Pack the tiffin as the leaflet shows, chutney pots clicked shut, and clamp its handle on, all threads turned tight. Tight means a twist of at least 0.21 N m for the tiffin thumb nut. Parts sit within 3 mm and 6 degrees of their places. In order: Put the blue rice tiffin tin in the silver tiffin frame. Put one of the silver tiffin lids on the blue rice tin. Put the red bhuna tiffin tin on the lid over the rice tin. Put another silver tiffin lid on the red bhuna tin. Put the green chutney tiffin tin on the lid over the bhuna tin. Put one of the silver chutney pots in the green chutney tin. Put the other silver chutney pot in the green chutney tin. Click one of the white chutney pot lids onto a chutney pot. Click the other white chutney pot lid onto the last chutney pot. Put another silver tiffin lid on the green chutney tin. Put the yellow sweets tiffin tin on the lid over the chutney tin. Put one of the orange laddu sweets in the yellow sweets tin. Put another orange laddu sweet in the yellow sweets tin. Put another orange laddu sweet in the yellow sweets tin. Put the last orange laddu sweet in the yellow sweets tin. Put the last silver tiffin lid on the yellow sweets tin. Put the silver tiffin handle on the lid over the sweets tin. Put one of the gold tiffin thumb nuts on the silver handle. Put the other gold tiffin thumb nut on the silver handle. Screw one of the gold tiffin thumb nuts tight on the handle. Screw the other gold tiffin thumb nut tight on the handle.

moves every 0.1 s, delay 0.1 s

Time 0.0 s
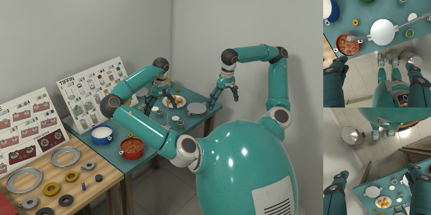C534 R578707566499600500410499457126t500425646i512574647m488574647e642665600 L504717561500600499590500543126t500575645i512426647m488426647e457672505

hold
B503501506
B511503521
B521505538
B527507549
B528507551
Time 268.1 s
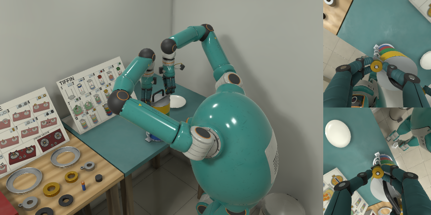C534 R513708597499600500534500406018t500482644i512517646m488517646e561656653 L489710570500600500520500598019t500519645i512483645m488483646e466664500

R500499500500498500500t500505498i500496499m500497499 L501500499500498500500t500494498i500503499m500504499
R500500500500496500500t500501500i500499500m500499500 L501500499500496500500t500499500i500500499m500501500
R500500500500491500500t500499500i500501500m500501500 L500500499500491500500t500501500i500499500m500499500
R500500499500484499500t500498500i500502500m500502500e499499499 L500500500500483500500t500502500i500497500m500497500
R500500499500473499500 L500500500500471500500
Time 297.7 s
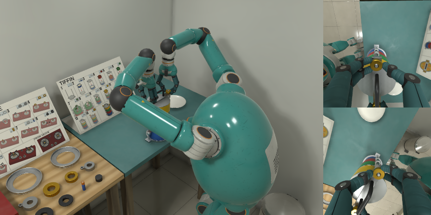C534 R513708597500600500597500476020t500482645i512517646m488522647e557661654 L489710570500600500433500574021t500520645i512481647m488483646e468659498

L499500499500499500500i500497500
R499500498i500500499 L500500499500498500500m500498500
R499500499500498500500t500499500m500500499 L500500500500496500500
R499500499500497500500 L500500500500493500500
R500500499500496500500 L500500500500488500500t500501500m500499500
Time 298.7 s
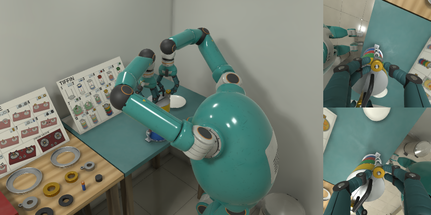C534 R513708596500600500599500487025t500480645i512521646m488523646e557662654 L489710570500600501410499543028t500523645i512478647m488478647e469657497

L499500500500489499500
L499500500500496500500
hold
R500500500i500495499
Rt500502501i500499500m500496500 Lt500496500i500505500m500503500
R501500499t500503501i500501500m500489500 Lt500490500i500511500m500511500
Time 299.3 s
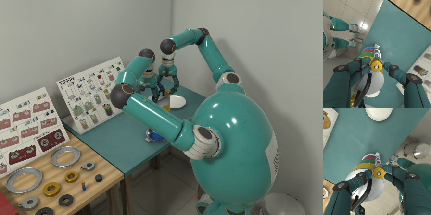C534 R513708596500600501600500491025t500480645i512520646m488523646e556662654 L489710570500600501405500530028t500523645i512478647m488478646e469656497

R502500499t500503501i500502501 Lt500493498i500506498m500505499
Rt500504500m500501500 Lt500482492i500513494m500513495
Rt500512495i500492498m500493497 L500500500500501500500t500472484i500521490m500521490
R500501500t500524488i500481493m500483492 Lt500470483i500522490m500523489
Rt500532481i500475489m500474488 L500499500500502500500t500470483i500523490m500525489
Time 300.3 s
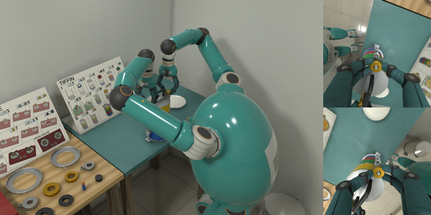C534 R513708596500600500599500485017t500484644i512518646m488518646e557662654 L489710570500600501415500553016t500517644i512485645m488482646e468658498

R501500500500506500500 L501499501500524500500
R500500500500505500500 L502499501500519500500i500517492m500526488
R500499500500503500500 L503499500500512500500i500512495m500527488
R500499500500502500500 L503499500500510500500
R500500500500503501500 L503499500500510500500
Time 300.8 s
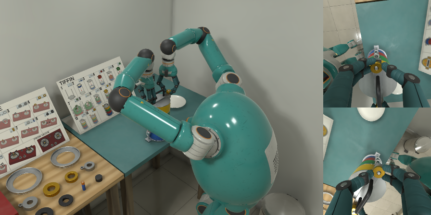C534 R513708596501600500597500477016t500485644i512519646m488517646e557661654 L488710570500600501440500580015t500517644i512489644m488481646e467660498

R500500500500503501500i500476489 L502500500500509500500i500515494
R500499500500503500500 L502500500500509500500
L503500500500508500500
R500500500500502500500 L503499500500507500500
R501500500500500500500 L501500500500500500500
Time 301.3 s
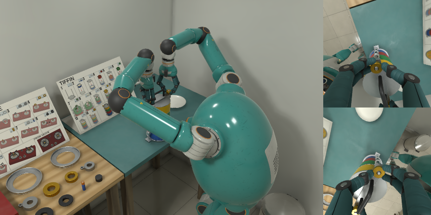C534 R513708596501600500596499473016t500485644i512519646m488517646e557661654 L488710570500600500454500589014t500517644i512490644m488481646e467661498

Lt500471484i500509496m500528487
Li500506497m500529486
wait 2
L504499500t500474486m500527487
L506499500500499500500t500488495i500503499m500513496
Lt500501500i500499500m500500501
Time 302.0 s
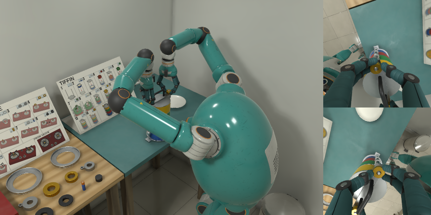C534 R513708596501600500597499474016t500485644i512519646m488517646e557661654 L488710570500600500454500589012t500516644i512493643m488480646e467661499

Lt500502500i500499500m500499500
Lt500502500i500497500m500497500
L504499501500499500500t500502500i500497500
L504499501500497500500i500497500m500498500
L504500501500495500500i500497500
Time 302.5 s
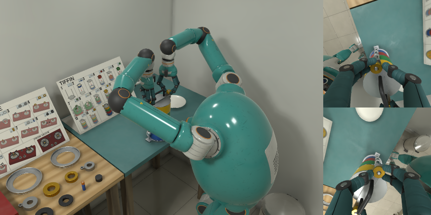C534 R513708596501600500597499474016t500485644i512519646m488517646e557661654 L488710569500600500453500588019t500520644i512491644m488477647e467661499

L503500501501492499500t500499499i500497500m500501499
L503499502501489499500m500501500
L504499502500488500500t500499500i500496501
L503500502500488500500m500501500
L502500501500487500500
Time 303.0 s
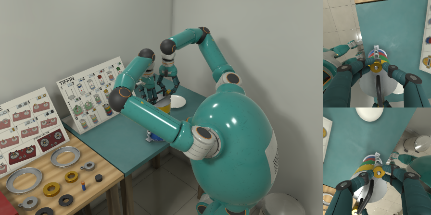C534 R513708596501600500597499474016t500485644i512519646m488517646e557661654 L489710570500600500439500579021t500520644i512486644m488477647e467660498

L501500501500488500500i500501500
L502500501500493499500i500502500
L502500501
Li500502499
Li500502499
Lt500503501i500500502m500504500
L503501503m500511500
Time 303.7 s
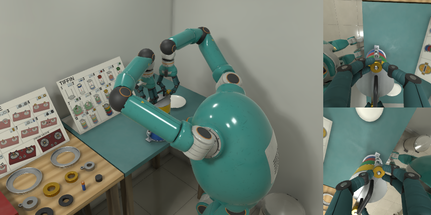C534 R513708596501600501597499474016t500485644i512519646m488517646e557661654 L489710569500600500429500571021t500520644i512487644m488478646e468659498

L504501504
Lt500496499i500502500m500503499
L501501502t500482494i500513495m500510495
Lt500471486i500522489m500518490
L501500501500501500500t500469484i500526487m500522489
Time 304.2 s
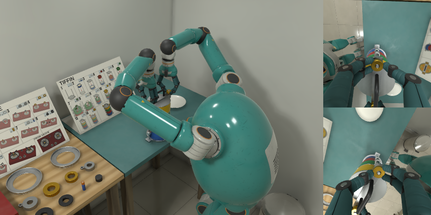C534 R513708596501600500597499474016t500485644i512519646m488517646e557661654 L490710570501600500429500571018t500520645i512485647m488484646e468659499

L501500501500511500500t500469484i500527487m500522490
L501500501501522500500
L501500501501526501500
L501500500500527501500m500520491
L501500501500525500500
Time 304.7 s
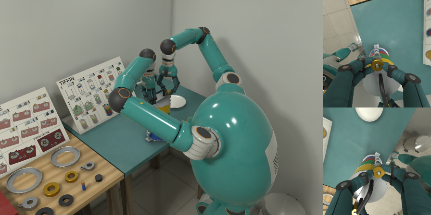C534 R513708596501600500597499474016t500485644i512519646m488517646e557661654 L490710570500600501455499589017t500519644i512484647m488486645e467661499

L501500501500522500500i500530485m500519491
L501500500500515500500
L500500500500495500500i500532483
hold
hold
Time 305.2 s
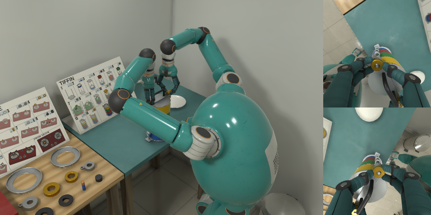C534 R513708596501600500596499474016t500485644i512519646m488517646e557661654 L490710570501600499471501596018t500519644i512483648m488486645e467663501

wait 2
L500500499t500479491i500522490m500513495
L499500499t500495498i500505498m500503499
L499500499501499500500t500501500i500499500m500499500
R500500500 Lt500502500i500497500m500498500
L500500499500499500500t500503500i500496500m500497500
hold
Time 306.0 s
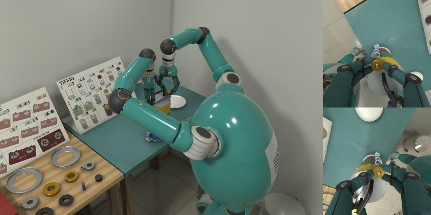C534 R513708596501600500596499474016t500485644i512519646m488517646e557661654 L490710570501600500470500596022t500522645i512482648m488484646e466663500

L500500500500496500500
L500500500500492500500
L500500500500488500500i500499500m500499500
L500500500500484500500i500497500m500498500
L500500500500481500500t500499500
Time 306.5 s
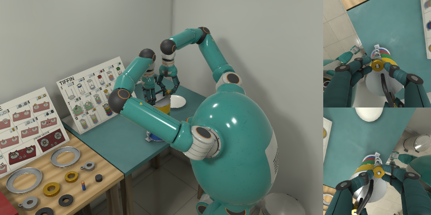C534 R513708596501600500596499474016t500485644i512519646m488517646e557661654 L490710570500600500459500591026t500524645i512479648m488482646e467662500

Rt500529484i500475489 L500500500500481500500
L499500500500481500500
L499500499500482500500
L500500500500490500500
hold
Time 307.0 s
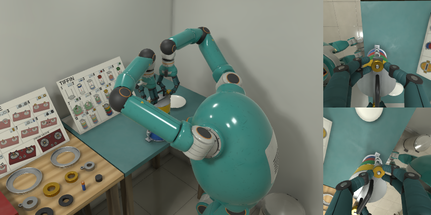C534 R513708596501600500596499474016t500485644i512519646m488517646e557661653 L489710570500600500430500571028t500523645i512476648m488480646e468660499

L500500500
hold
Lt500497501i500507499m500503501
L499500501t500490501i500508499m500509501
Lt500498501m500504501
L499500501t500503500i500506500m500501500
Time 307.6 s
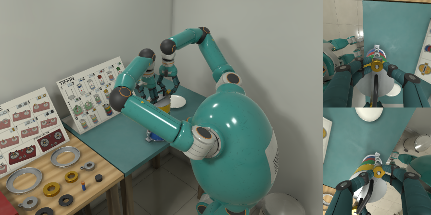C534 R513708596501600500596499474016t500485644i512519646m488517646e557661654 L489710570500600500428500570021t500520646i512482647m488482647e468660499

Lt500498499i500501500m500503499
Lt500483494i500510496m500513495
L500501500500502500500t500471487i500519491m500522491
L500500500500512500500t500465481i500526487m500529486
L500500500500522500500t500471485i500521490m500524489
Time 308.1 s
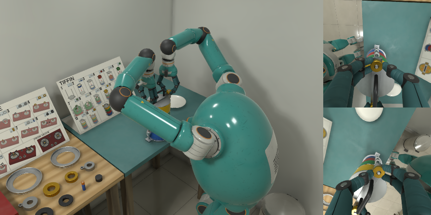C534 R513708596501600500596499474016t500485644i512519646m488517646e557661653 L489710570500600500431500572017t500518645i512484646m488484647e468660499

L500500501500527500500t500474487i500519492m500522491
L500500501500527500500t500471485i500521490m500524489
L500500500500519500500t500468483i500525489m500526488
L500500500501511500500t500467482i500528487m500527487
L500500500501508501500
